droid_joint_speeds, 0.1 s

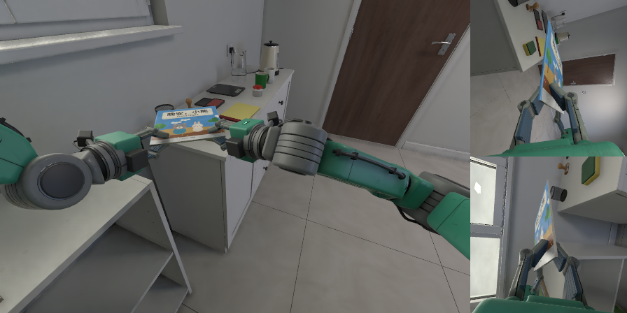R joints 57 36 122 130 -160 -62 141, 532 -54 157, 79 55 -26, -21 -15 -97, 5. L joints 141 12 27 130 -14 51 69, 532 65 156, 78 -56 -26, 21 -14 97, 6. Torso joints 243. Base. Camera 127 -16 400, 77 -17 -61, -21 -98 0

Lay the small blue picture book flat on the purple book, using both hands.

[0.00, 0.01, 0.00, 0.02, 0.00, 0.00, 0.00, 1.00, 0.01, -0.01, 0.00, 0.01, 0.01, 0.01, 0.00, 1.00, 0.000, 0.244, -0.132, -0.29]
